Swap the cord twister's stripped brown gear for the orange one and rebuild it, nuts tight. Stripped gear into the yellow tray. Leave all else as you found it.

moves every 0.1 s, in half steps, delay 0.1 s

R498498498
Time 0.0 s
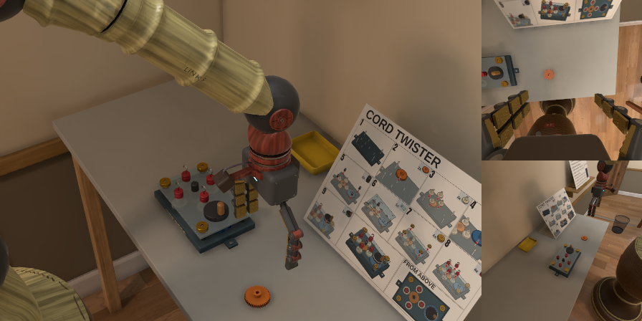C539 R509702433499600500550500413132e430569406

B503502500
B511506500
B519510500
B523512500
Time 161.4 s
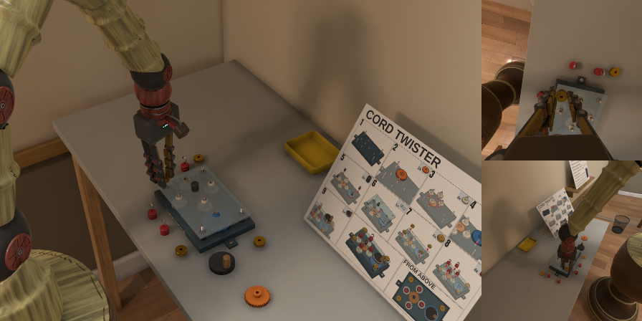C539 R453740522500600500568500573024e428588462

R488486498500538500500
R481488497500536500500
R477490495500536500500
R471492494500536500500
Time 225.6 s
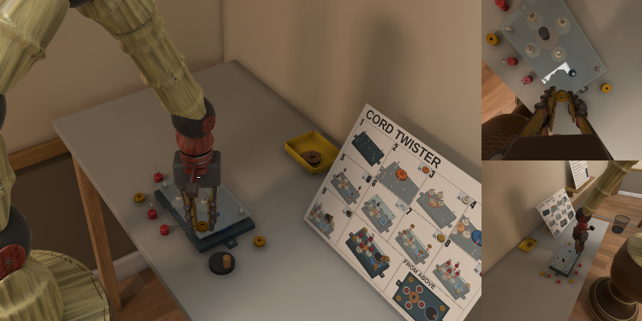C539 R476744486500600500599500487024e440584445

R497498496500610502500
R497498496500610502500
R497498496502608502500
R497498496502608502500
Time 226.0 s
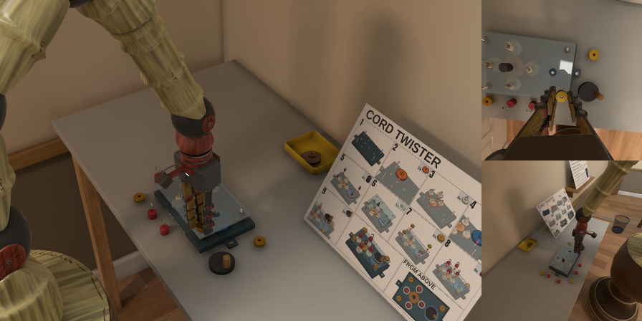C539 R476744486501600499559499419024e440584445

R497498496502610502500
R497498496502610502500
R498498498502608502500
R498498498502608502500
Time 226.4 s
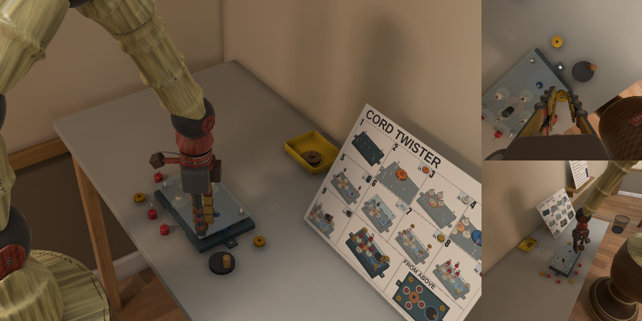C539 R476744486500600500482500402024e440584445

R498498498502610502500
R498498498502610502500
R498498498502608502500
R498498498502608500500
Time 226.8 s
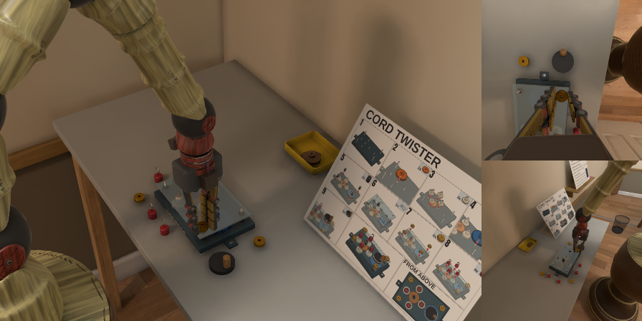C539 R476744486500600500416500445024e441584445

R498498498502610500500
R500498498502608500500
R500498498502594502500
R500498498500574502510
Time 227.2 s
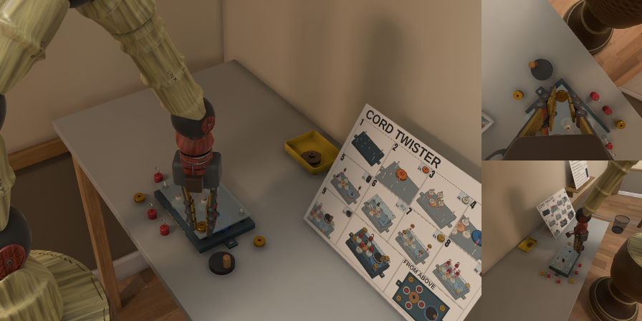C539 R476744486500600500402500521024e440584445

R500498498500540500508
R499498496500504500500
R499498496500468500500
R499498496500440500500
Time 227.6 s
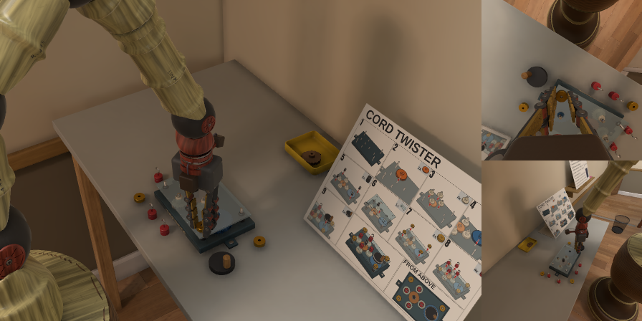C539 R476744486500600500409500540025e441584445

R500496498500414500500
R498496498500398500500
R498496498500394498500
R500496498500392498500
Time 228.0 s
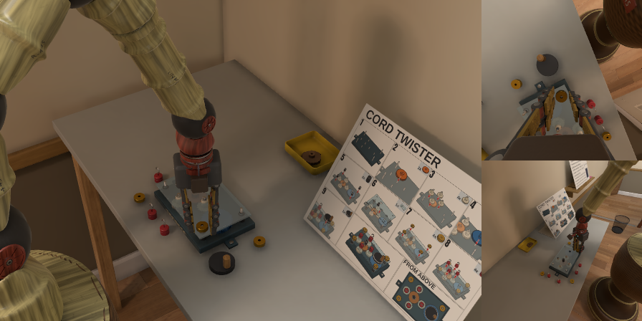C539 R476744486500600500403500476032e441584445

R500496498500392500500
R500498498500392500500
R499498496500392500500
R499496496500392500500
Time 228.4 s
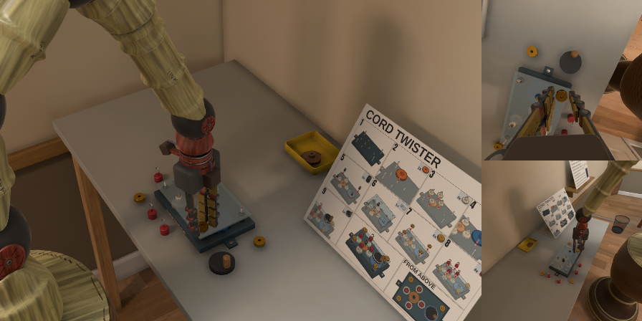C539 R476744486500600500450500414032e441584445

R500496498500392498500
R500496498500392498500
R499498496500392498500
R500498498500392500500
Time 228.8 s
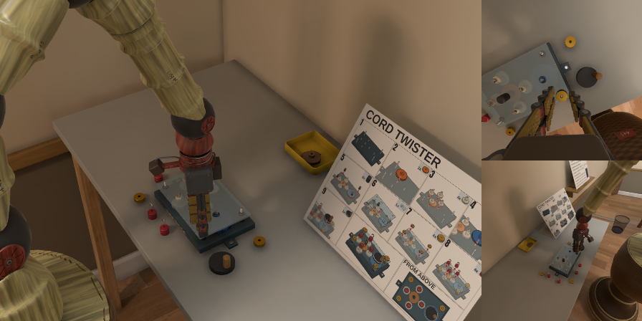C539 R476744486500600500527500404032e440584445

R500498498498390500500
R500496498498390498500
R499496496500392498500
R497496496500392500500
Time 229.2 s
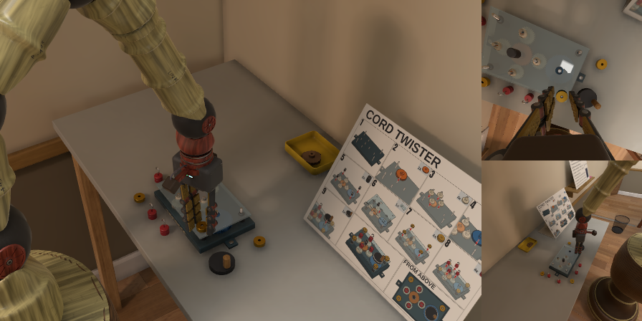C539 R476744486500600500589500454032e441584445

R497496496500392500500
R500498498500392498500
R500498498500392498500
R500496498500392498500
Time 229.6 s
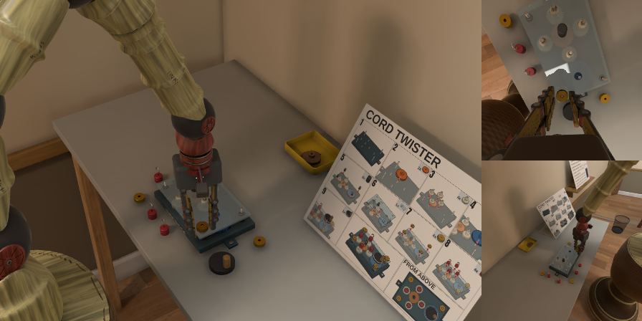C539 R476744486500600500595500532032e440584445

R500496498500392500500
R500496498500392500500
R500498498500392498500
R500496498500392498500
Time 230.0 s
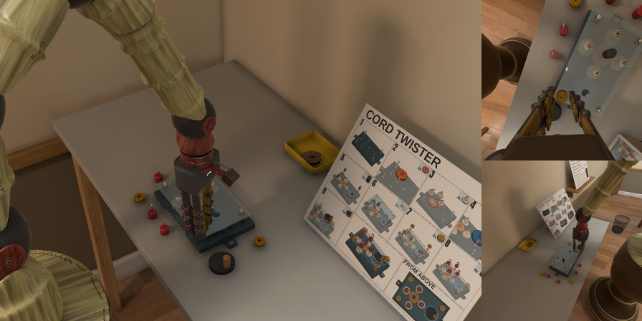C539 R476744486500600500543500590032e441584445

R497496496500392498500
R500496498500394500500
R499498496500408500500
R500498498500426500500
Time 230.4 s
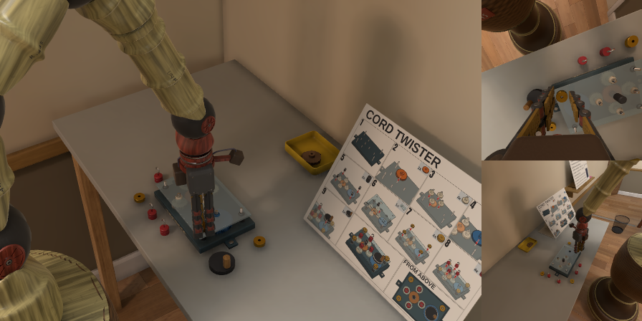C539 R476744486500600500466500594032e440584445

R497496496500458498500
R500496498500486500500
R500496498500498500500
R500498498500500500468
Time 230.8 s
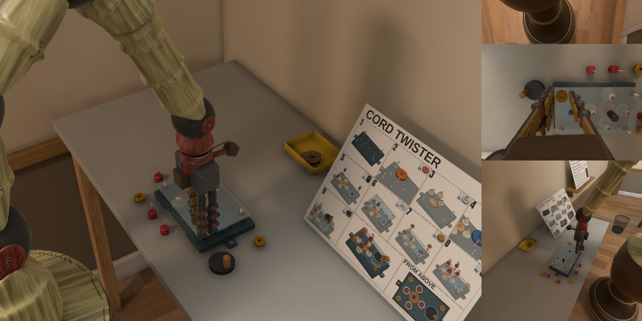C539 R476744486500600500443500582032e440584445

hold
hold
hold
hold
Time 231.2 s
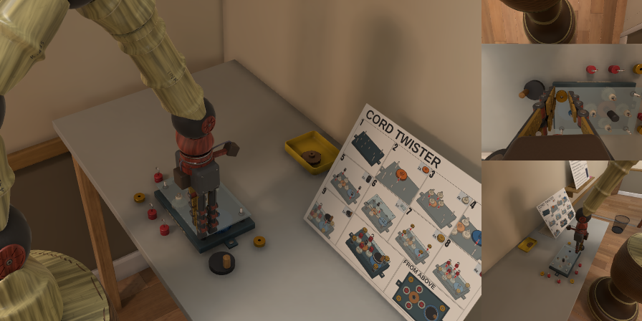C539 R476744486500600500442500582025e440584445

hold
hold
hold
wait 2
R499496496500528500500
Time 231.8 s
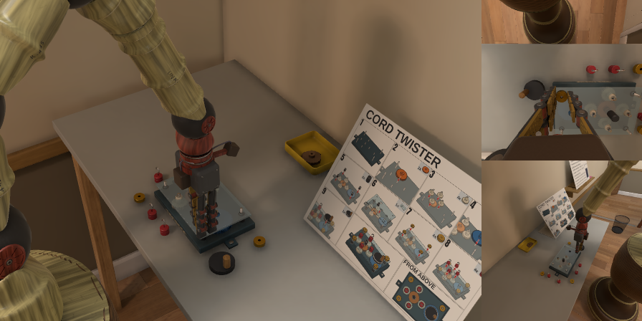C539 R476744486500600500443500582024e440584445

R499496496500560500500
R499496496500584500500
R499496496502596500500
R499496496502602502500
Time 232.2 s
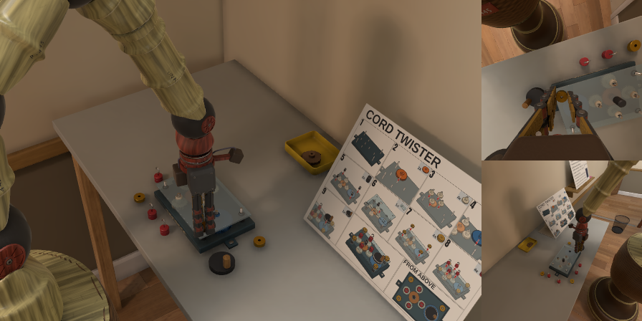C539 R476744486500600500477500597024e440584445

R499496496502606502500
R499496496500606502500
R499496496500606500500
R499496496500606500500
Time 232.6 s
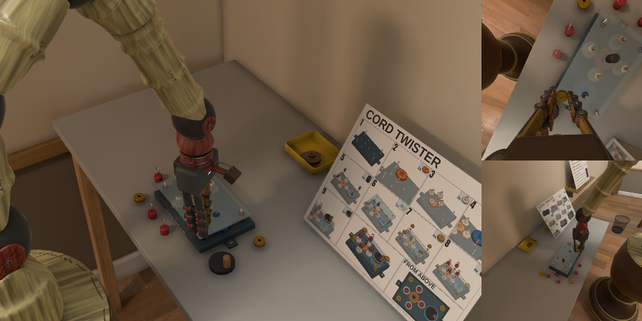C539 R476744486500600500552500586024e440584445

R497496496500604502500
R497496496502604502500
R497496496502606502500
R497496496500606502500
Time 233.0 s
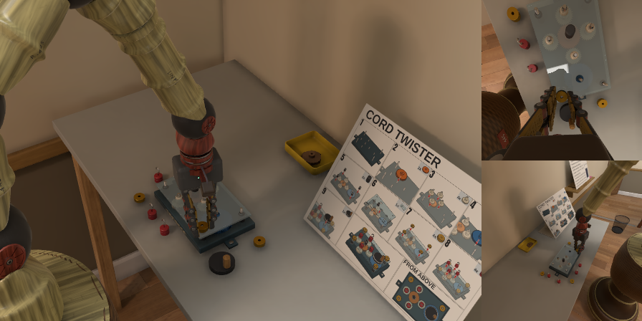C539 R476744486500600500597500524024e440584445

R497496496500606502500
R497496496500606502500
R497498496500604502500
R497498496500604502500
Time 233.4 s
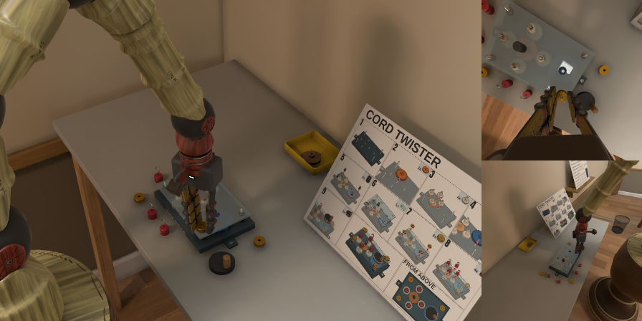C539 R476744486501600500585499448024e440584445

R497498496502606502500
R497498496502606502500
R498498498502606502500
R500498498502608502500
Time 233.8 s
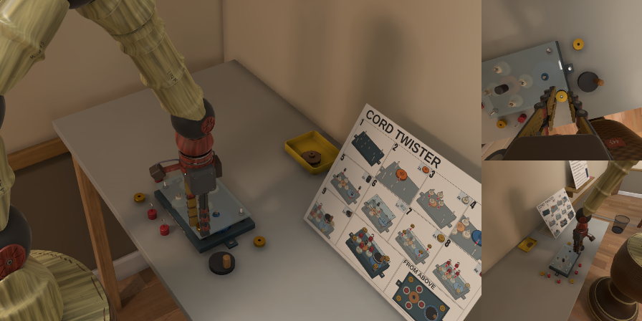C539 R476744486500600500525500403025e440584445

R498498498502608502500
R500498498500606500500
R498498498502604500500
R499496496502592500500
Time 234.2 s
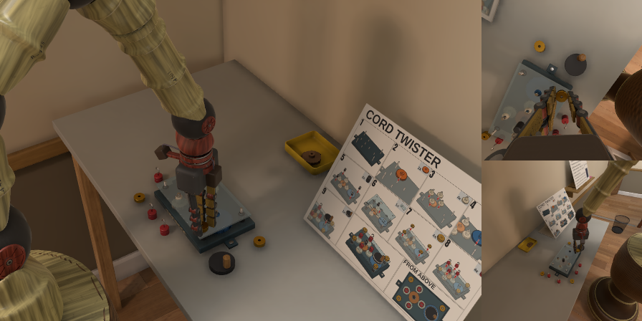C539 R476744486500600499449500414025e440585445

R497496496502572502500
R499496496500542502500
R499498496500516500500
hold
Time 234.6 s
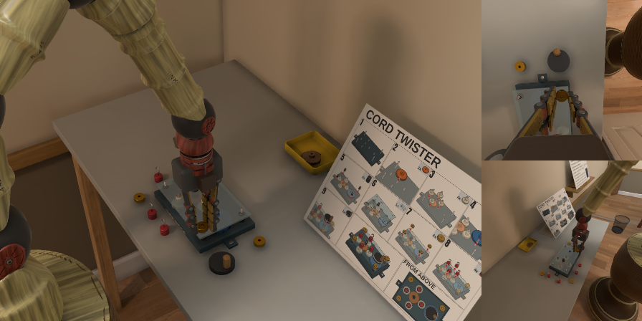C539 R476744486500600500413500451025e441585445

hold
R499496496500502500512
hold
hold
hold
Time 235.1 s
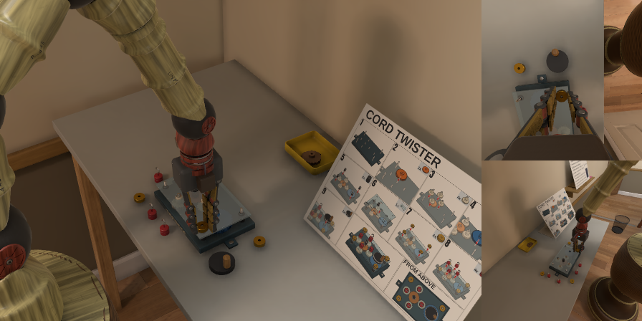C539 R476744486500600500412500452024e441585445

hold
hold
hold
hold
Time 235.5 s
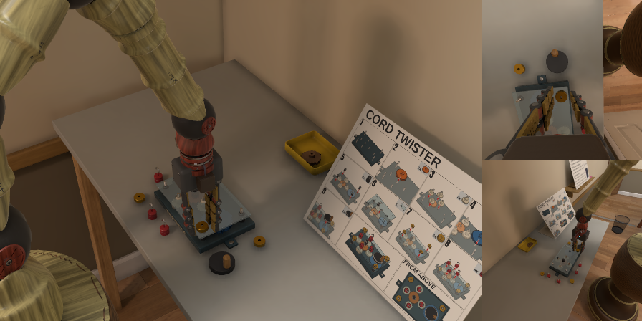C539 R476744486500600500412500453036e440585445

hold
hold
R500488498500488500500
R498478500500476500500
R497468508500468500500
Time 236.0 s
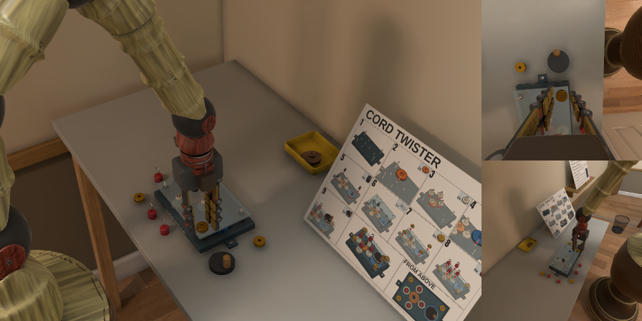C539 R476743486500600500415500447036e440584445

R495466523500464500500
R497472547500462500500
R494482570500462500500
R492492584500462500500
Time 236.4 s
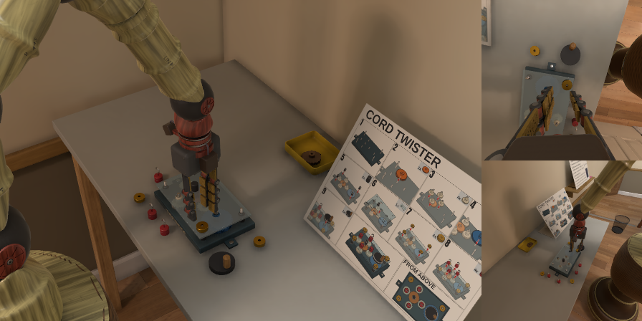C539 R476737493500600500432500427036e438582445

R493496592500462500500
R491496596502462500500
R490496598502462500500
R490496598502462500500
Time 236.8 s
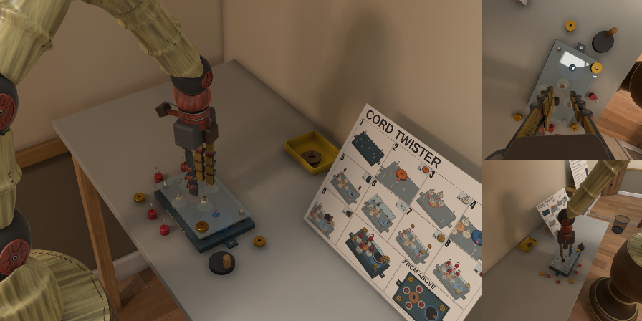C539 R474737514500600499456499410036e437586455

R492496598502462500500
R492496598502460500500
R492496598502462500500
R491500592502462502500
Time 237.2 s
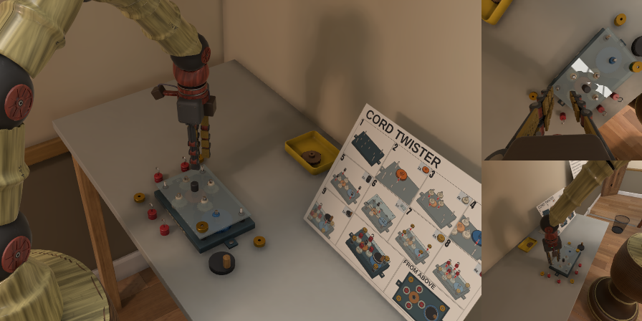C539 R472737536500600499483499401036e437593467

R492504586502462502500
R494510570502462500500
R495518553502462500500
R496526531504462499500
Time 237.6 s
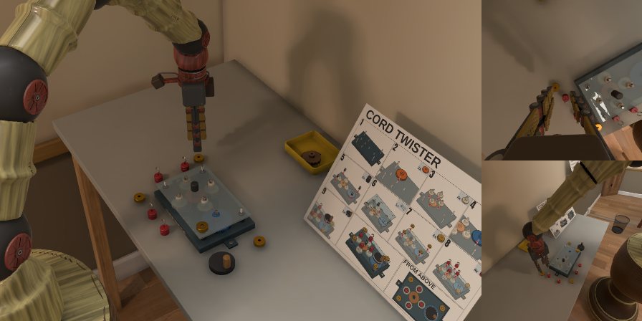C539 R471740554500600499512499401036e437602478

R500532512504462499500
R500532500502462500500
R500526498500462500500
R500520498502466500500
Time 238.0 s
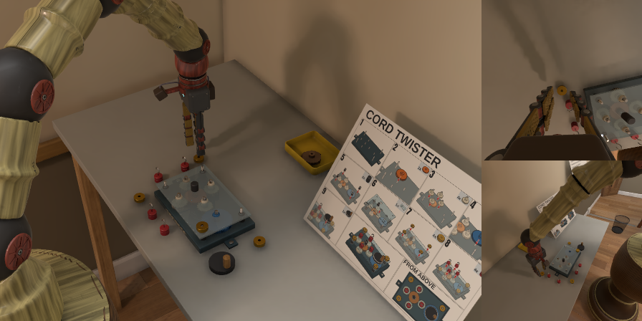C539 R471747557500600499540500408036e439608483

R500514498502474500500
R499506496500486500500
hold
R500496498
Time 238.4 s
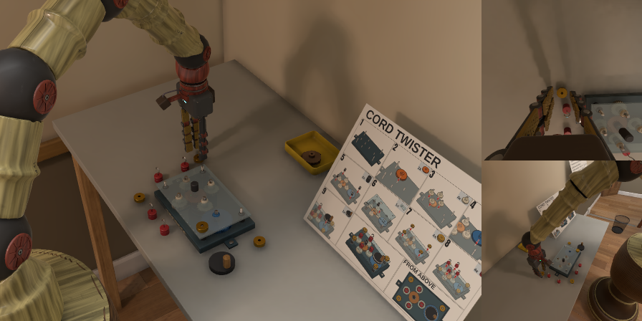C539 R471750557500600500554500416036e439610484

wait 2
R499506496
R499516496
R500520498
R500516498
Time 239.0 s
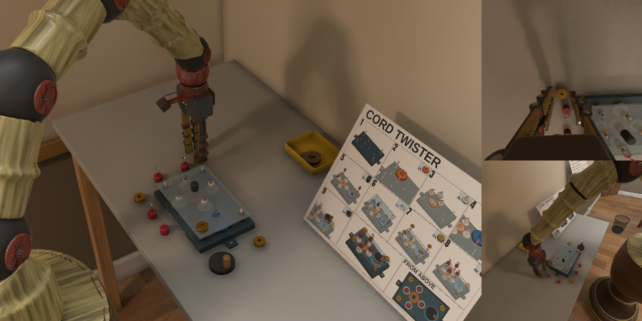C539 R471752557500600500554500416036e440611485

R497510496
hold
hold
R499496496502498498464
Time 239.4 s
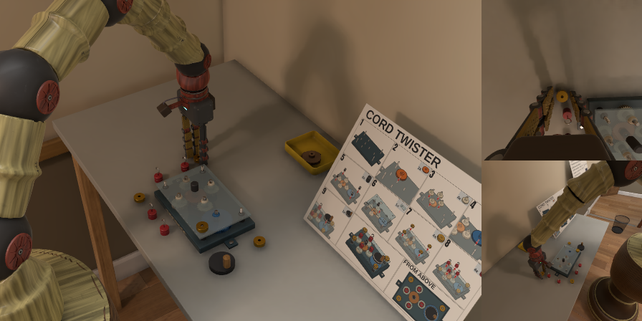C539 R471755557500600500554500416036e440613486

hold
R500496498500500500500
hold
R500496498
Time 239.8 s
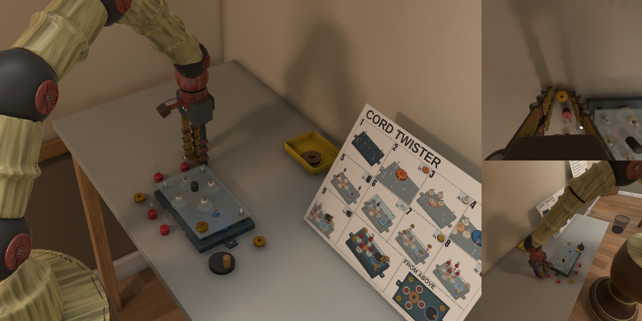C539 R471755557500600500554500416036e440613486

hold
hold
hold
hold
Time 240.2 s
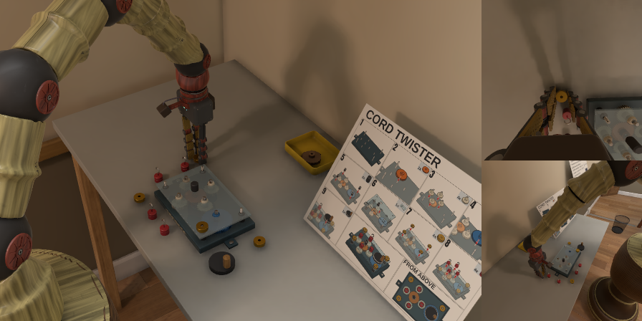C539 R471755557500600500554500416025e440613486

hold
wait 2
R500486498
R499474496
R499458496
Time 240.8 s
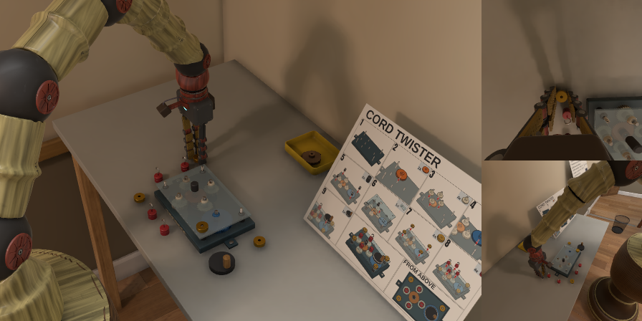C539 R471755557500600500554500416024e440612486

R499450496500496500500
R499454492500484500500
R500466486500472500500
R502476486500464500500
